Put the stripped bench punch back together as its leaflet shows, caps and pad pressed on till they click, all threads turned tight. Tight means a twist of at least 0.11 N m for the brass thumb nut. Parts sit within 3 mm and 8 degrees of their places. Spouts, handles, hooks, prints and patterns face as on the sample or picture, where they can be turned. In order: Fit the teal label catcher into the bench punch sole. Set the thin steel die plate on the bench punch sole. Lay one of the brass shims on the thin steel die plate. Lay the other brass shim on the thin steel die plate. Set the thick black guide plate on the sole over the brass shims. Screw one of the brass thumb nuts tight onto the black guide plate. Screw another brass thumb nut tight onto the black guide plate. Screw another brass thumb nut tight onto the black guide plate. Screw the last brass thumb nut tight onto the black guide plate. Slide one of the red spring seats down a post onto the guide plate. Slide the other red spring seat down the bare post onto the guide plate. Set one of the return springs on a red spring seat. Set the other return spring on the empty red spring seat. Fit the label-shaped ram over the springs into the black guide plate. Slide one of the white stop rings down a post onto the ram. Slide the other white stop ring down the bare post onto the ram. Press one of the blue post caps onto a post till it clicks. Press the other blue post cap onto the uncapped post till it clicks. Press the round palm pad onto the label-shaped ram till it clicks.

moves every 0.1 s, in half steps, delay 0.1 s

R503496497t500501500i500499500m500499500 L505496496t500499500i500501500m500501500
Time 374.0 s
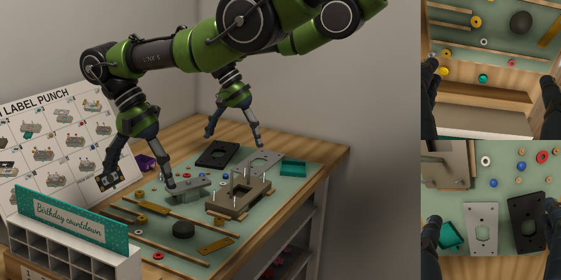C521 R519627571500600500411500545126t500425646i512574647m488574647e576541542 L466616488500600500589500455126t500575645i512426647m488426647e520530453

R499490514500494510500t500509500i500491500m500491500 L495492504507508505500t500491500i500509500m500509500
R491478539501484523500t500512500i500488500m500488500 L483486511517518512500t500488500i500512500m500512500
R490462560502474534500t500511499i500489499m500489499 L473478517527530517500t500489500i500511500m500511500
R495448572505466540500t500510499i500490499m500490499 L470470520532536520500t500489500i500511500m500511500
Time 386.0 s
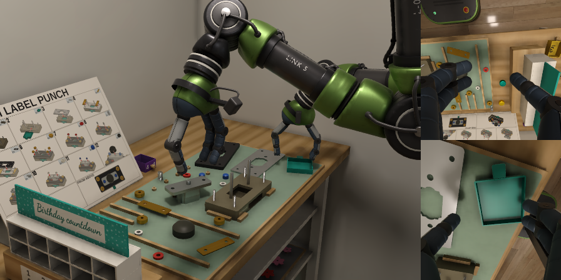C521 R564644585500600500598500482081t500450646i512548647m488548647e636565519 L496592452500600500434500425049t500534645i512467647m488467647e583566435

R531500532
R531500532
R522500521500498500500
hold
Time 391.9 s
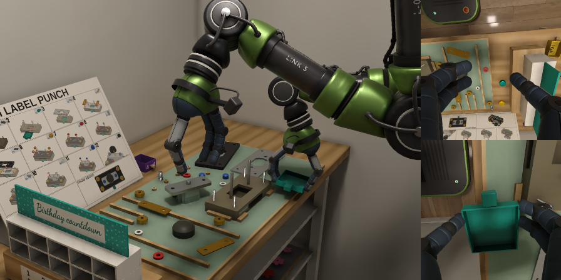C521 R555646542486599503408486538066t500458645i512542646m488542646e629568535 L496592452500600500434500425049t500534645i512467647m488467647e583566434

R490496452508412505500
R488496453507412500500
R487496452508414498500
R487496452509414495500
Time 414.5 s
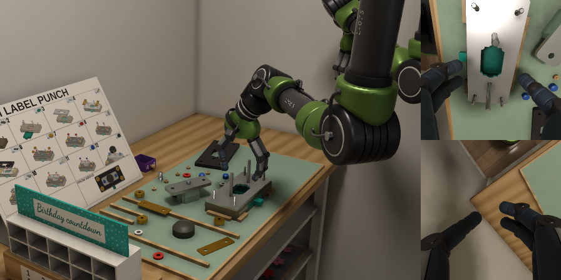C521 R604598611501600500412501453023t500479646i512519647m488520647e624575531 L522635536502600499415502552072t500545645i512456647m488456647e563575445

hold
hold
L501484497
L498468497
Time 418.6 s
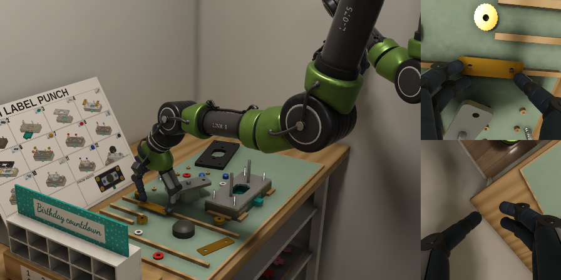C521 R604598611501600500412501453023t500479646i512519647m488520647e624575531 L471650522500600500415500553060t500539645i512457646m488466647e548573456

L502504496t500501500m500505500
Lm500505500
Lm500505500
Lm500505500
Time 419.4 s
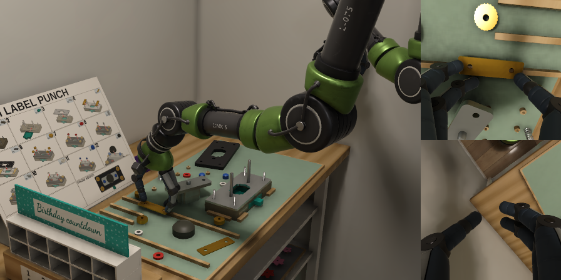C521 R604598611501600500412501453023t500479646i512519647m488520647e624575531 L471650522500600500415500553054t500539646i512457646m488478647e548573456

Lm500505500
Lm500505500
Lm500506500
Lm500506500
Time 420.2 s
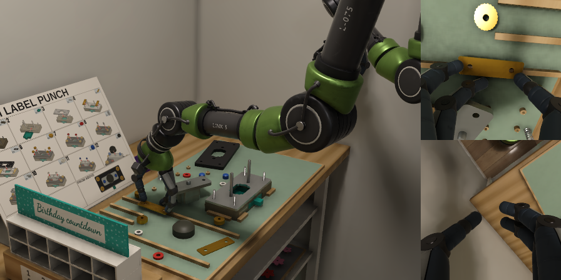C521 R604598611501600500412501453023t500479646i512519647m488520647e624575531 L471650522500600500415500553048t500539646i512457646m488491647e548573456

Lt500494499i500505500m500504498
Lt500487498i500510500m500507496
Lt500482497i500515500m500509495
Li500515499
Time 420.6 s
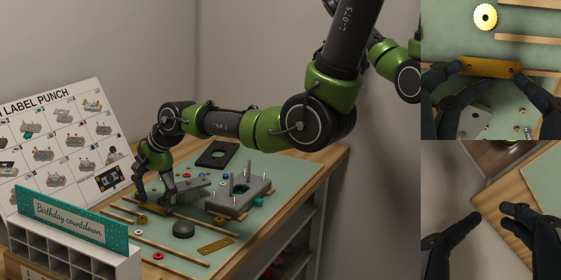C521 R604598611501600500412501453023t500479646i512519647m488520647e624575531 L471650522500600500415500553043t500538645i512456646m488498644e548573456

Lm500504498
hold
hold
Lt500487497i500516499m500496501
Lt500496499i500510500m500478505
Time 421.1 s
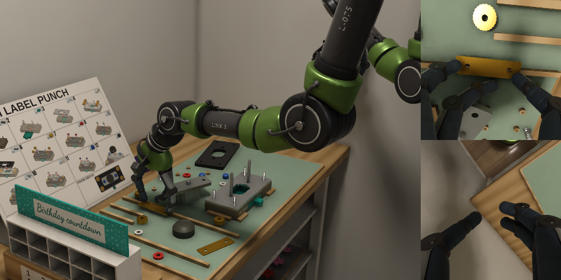C521 R604598611501600500412501453023t500479646i512519647m488520647e624575531 L471650522500600500415500553040t500536645i512455646m488503642e548573456

Lt500506500i500503500m500460505
Lt500509500i500501500m500459503
Lt500510500
Lt500509500m500486499
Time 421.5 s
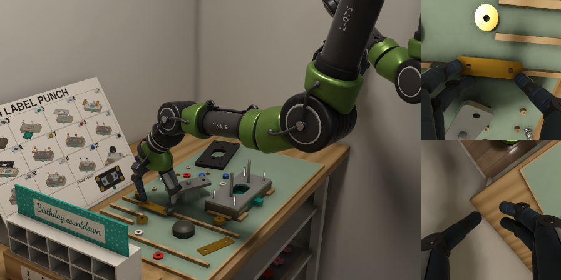C521 R604598611501600500412501453023t500479646i512519647m488520647e624575531 L471650522500600500415500553064t500542645i512456646m488465647e548573456

hold
Lt500503501
Lt500499501
Lt500497500i500500501
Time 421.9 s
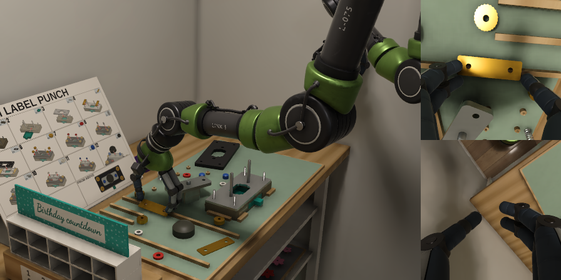C521 R604598611501600500412501453023t500479646i512519647m488520647e624575531 L471650522500600500415500553075t500548646i512456646m488456647e548573456

L503498498i500502501m500502500
L503490498t500493500i500506500m500506500
L503478498t500492500i500507500m500507500
L502464499t500496500i500504500m500503500
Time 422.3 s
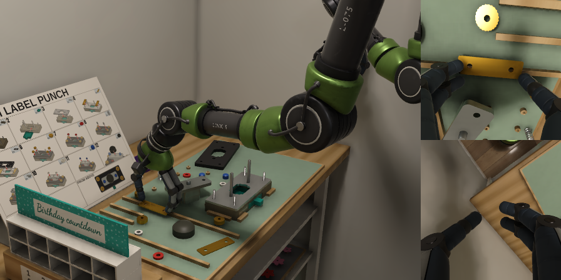C521 R604598611501600500412501453023t500479646i512519647m488520647e624575531 L471649522500600500415500553068t500544646i512458647m488459646e548573456

L502462499t500503500i500496500m500495500
L502466499t500505500
L501476497
L501486497
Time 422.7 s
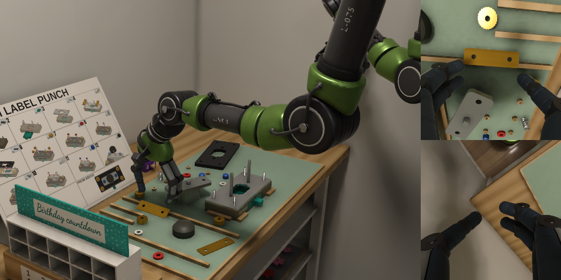C521 R604598611501600500412501453023t500479646i512519647m488520647e624575531 L471643522500600501415500553070t500545646i512457647m488457647e549574455

hold
Li500499500
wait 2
R494502487501504502500 L496492486500496500500
R483508473503506501500 L490486471500492500500
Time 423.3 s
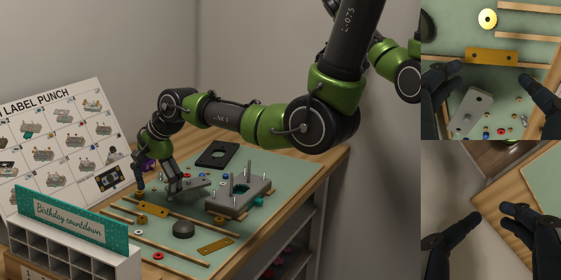C521 R604598611501600500412501453023t500479646i512519647m488520647e624575531 L471642522500600500415500553072t500545645i512456646m488456646e550574455

R465516451508508502500 L479474447500484500500
R451522431518506506500 L471464426500478500500
R438528409524504513500 L462452403500472500500
R430534393529504520500 L456444386500468500500
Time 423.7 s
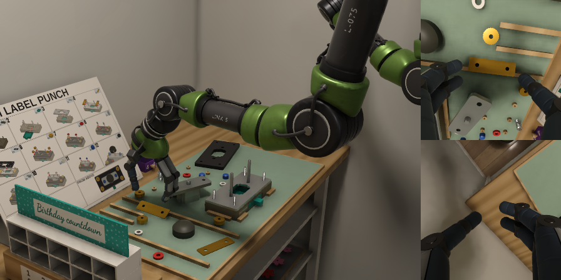C521 R599600604500600505410502456023t500479646i512519647m488520647e628575526 L468639515500600500412500547072t500545645i512456646m488456646e551574452

R425538384525506529500 L450440376498464501500
R421540382518510538500 L448438372498462501500
R419540383507516547500 L449438374498462501500
R419542383497522553500 L451440377498464501500
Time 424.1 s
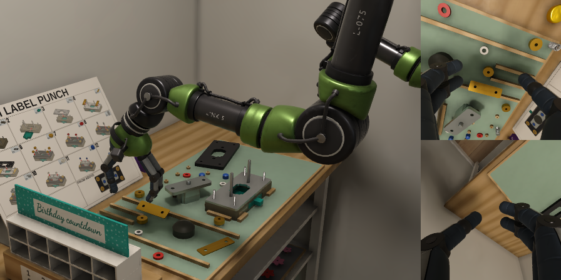C521 R586606586486597520409496459023t500479646i512519647m488520647e646570519 L460629494500600501404500528072t500545645i512456646m488456646e553575448

R419542383483532557500 L457444390498468501500
R419542383472542557500 L464456407498472501500
R417542382458552551500 L475480436500480500500
R417542382448560541500 L487504463
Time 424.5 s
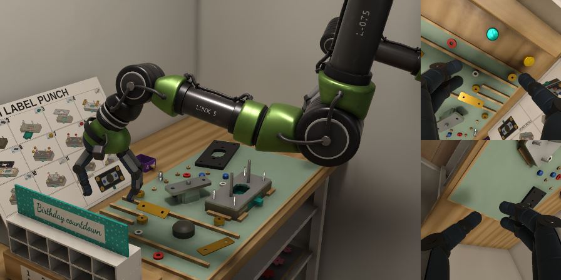C521 R571613567461590521409466476023t500479646i512519647m488520647e659567524 L452620475500600501400500509072t500545645i512456646m488456646e551575446

R415540383442564524500 L495512484
R413540384439564507500
R410538384443560490500
R409538382450554479500
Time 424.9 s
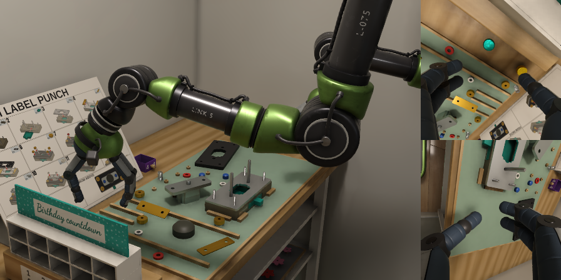C521 R557620547451587511416450521023t500479646i512519647m488520647e654569532 L450620471500600501400500504072t500545645i512456646m488456646e550574446

R409538382459548471500
R409538382469540468500
R408536383477532462500
R407536381484526458500
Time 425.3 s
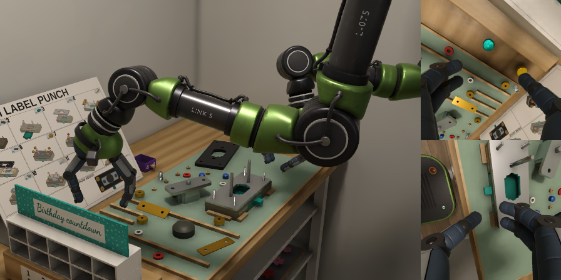C521 R544627530464593503421468553023t500479646i512519647m488520647e633575537 L450621471500600501400500504072t500545645i512456646m488456646e551574446

R406536379493518453500
R406536379500514453500
R408536383500518465500
R414534386499524482500
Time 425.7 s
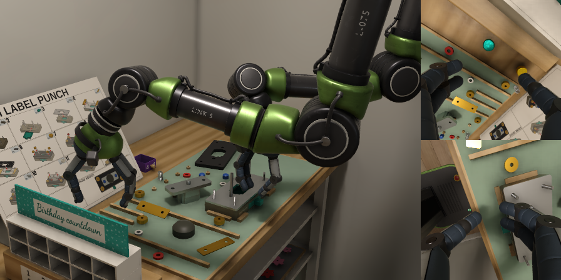C521 R527635507492600500425494566023t500479646i512519647m488520647e603574534 L450621471500600501400500504072t500545645i512456646m488456646e551575446

R427530399497528495500
R439526415498526501500
R460526445499520503500
R476528472
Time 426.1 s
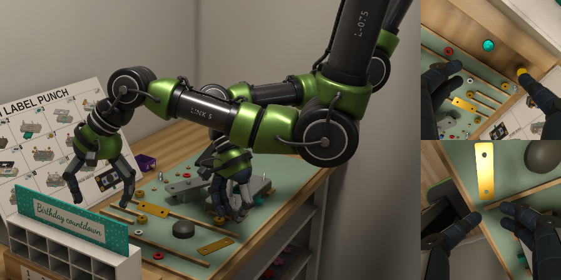C521 R514641490501600501435500576023t500479646i512519647m488520647e583567526 L450621471500600501400500504072t500545645i512456646m488456646e551575446

R492522491
hold
hold
R503500501498500501500
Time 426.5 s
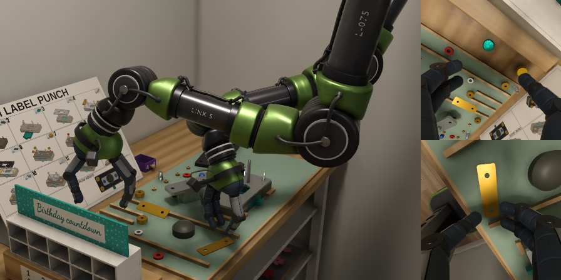C521 R510645486500600501439499579023t500479646i512519647m488520647e579565524 L450621471500600501400500504072t500545645i512456646m488456646e551575446

hold
hold
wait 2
R502498503 L505498504
hold
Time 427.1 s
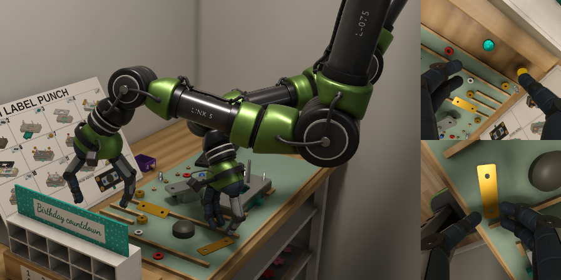C521 R510645486500600500439500579023t500479646i512519647m488520647e579565524 L450621471500600501400500504072t500545645i512456646m488456646e551575446

R504498502
hold
hold
hold
R503510501
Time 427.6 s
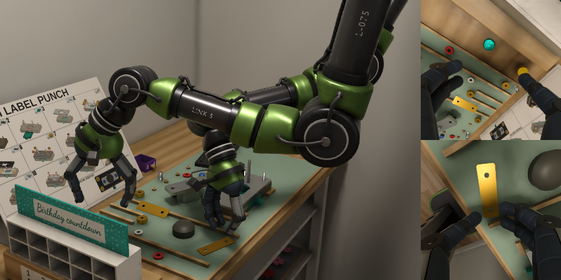C521 R511645486500600500439500579023t500479646i512519647m488520647e580565524 L450621471500600501400500504072t500545645i512456646m488456646e551575446

R503522501
R503532501
R502534499
R502530499
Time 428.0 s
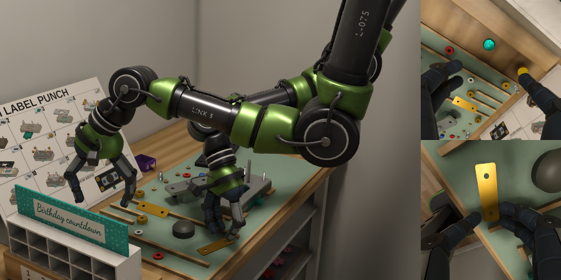C521 R511649486500600500439500579023t500479646i512519647m488520647e579564524 L450621471500600501400500504072t500545645i512456646m488456646e551575446

R502522499
R503512501
hold
hold
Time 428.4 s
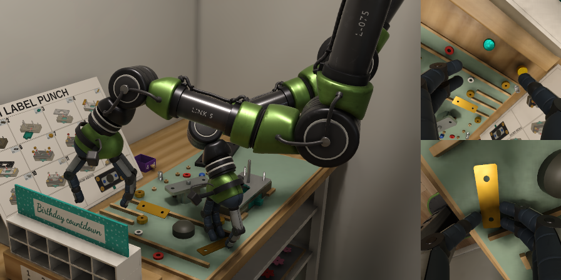C521 R510652486500600500439500579023t500479645i512519647m488520647e576563523 L450621471500600501400500504072t500545645i512456646m488456646e551575446

R503502501500500500500t500504500i500495500m500495500
Rt500505500
Ri500494500m500495500
Rt500505500i500493500m500494500
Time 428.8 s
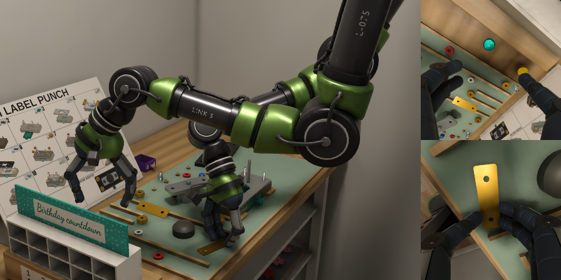C521 R510652486500600500439500579017t500482646i512518647m488516647e576563523 L450621471500600501400500504072t500545645i512456646m488456646e551575446

Rt500505500i500493499m500495500
Rt500505500i500493499m500494500
Rt500501500i500492499m500499500
Ri500497499
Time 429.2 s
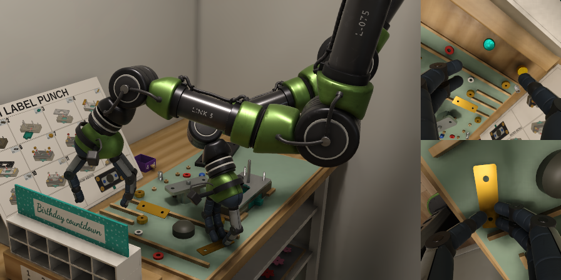C521 R510652486500600500439499579009t500486646i512513647m488513648e576563523 L450621471500600501400500504072t500545645i512456646m488456646e551575446

Rt500506498i500495498m500494498
Rt500512495i500491496m500490496
Rt500516492i500487494m500486494
hold
hold
Ri500487495
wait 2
R505498501
R505490501
R504476500
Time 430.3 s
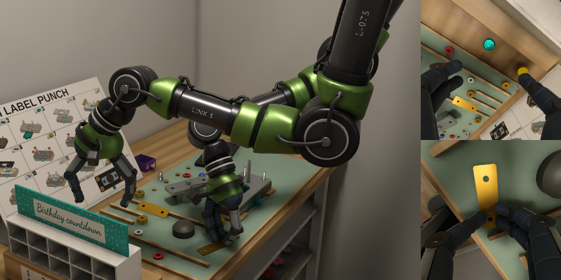C521 R510652486500600501439499579009t500486645i512513647m488513647e576563523 L450621471500600501400500504072t500545645i512456646m488456646e551575446

R503458501
R505438509500504500500
R511422522500510500500
R522422552500528500500
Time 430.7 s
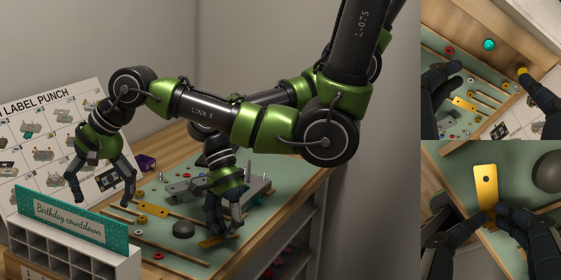C521 R511646486500600500439500580009t500487645i512513647m488513647e579565524 L450621471500600501400500504072t500545645i512456646m488456646e551575446

R537432583500544500500
R550444613499560498500
R556450627500570500500
R559454635500574500500
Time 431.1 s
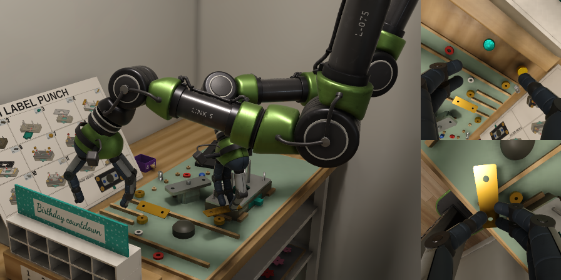C521 R515634498500600500458500591009t500487645i512513647m488513647e592571531 L450621471500600501400500504072t500545645i512456646m488456646e551575446

R559456635500576500500
R557456636500574500500
R559456635500574500500
R557456636502574499500
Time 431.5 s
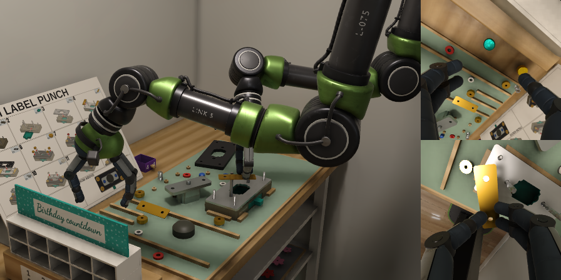C521 R525627521500600499500501600009t500487645i512513647m488513647e611575537 L451621471500600501400500504072t500545645i512456646m488456646e551575446

R556462630502572499500
R548490614502562499500
R540524588502550499500
R523560554502530499500
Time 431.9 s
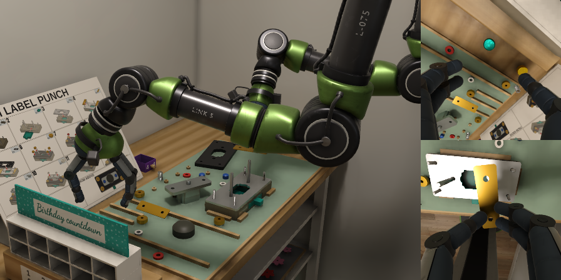C521 R534620543500600499541501591009t500487645i512513647m488513647e623575536 L450621471500600501400500504072t500545645i512456646m488456646e551575446

R511576526
R504570507503504501500
R503554501
R502530499
